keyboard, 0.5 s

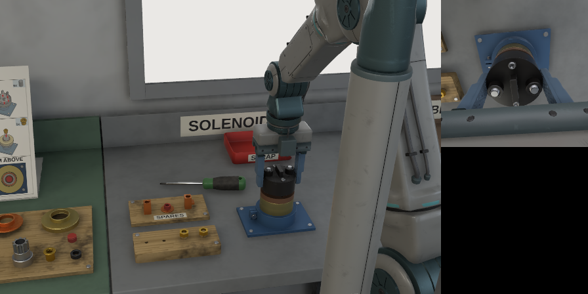R 138 624 1043, 0 100 0, 98 0 20, 71. Base. Camera 730, 1 47 88, 100 -3 0

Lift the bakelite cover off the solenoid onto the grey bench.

> r13 x10
